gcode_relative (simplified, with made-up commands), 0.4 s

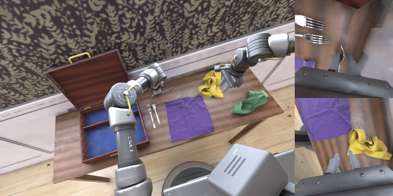R 494 -249 137, 0 21 -98, 100 -9 -2, 30. L 656 76 24, 22 0 -98, 98 -1 22, 24. Base. Camera 128 145 883, 51 -1 -86, -26 -95 -15

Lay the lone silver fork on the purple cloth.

T2 G91 G1 X0.3 Y0.2 Z-5.0
